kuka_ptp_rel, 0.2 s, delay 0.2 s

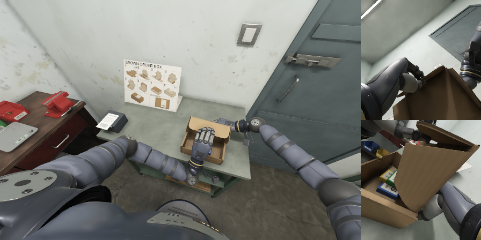R joints 48 35 -63 77 108 -50 -68, 549 -69 886, 5 32 -94, 14 93 33, 60, tips 15 9 124, 21 84 125, 4 84 125, -12 84 122, -28 87 109. L joints 44 16 -108 92 -91 -100 105, 461 -33 1022, 99 -13 9, 10 6 -99, 0, tips 16 -41 124, 21 -53 125, 5 -53 124, -12 -51 121, -26 -52 109. Torso joints 768. Base. Head 15 50. Camera 123 20 1475, 62 17 -77, 26 -97 0

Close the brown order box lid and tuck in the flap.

R: GRIP(59.4)
L: PTP_REL {A1 0.13, A2 -0.01, A3 -0.06, A4 0.10, A5 -0.45, A6 -0.12, A7 -0.15}
